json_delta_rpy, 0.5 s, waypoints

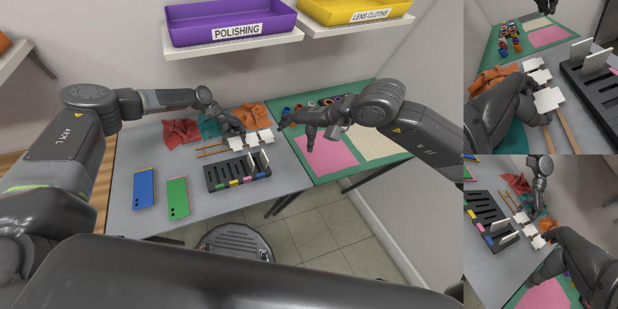R 436 -147 154, 0 0 -100, 65 76 0, 96, tips 15 -12 123, 21 106 124, 4 106 125, -13 107 122, -28 104 102. L 502 58 19, -37 -16 -91, -40 92 0, 40, tips 15 -9 124, 15 -85 125, 6 -44 74, -10 -40 66, -21 -39 60. Base. Head 8 54. Camera 98 9 555, 52 8 -85, 14 -99 -1

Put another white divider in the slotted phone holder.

{"right": {"position": {"x": 0.1, "y": 0.0, "z": -0.1}}, "left": {"position": {"x": 0.0, "y": -1.5, "z": 0.9}, "grip": 0.21, "thumb": {"thumb_x": 1.3, "thumb_y": -22.8, "thumb_z": -2.5}, "index": {"index_x": 1.4, "index_y": 23.7, "index_z": -2.9}, "middle": {"middle_x": 0.0, "middle_y": 0.0, "middle_z": -2.5}, "ring": {"ring_x": 0.0, "ring_y": 0.0, "ring_z": -2.5}, "little": {"little_x": 0.0, "little_y": 0.0, "little_z": -2.0}}, "base": {"forward": 0.0, "left": 0.1, "turn_left": 0.0}, "head": {"pan": 0.0, "tilt": -0.1}}
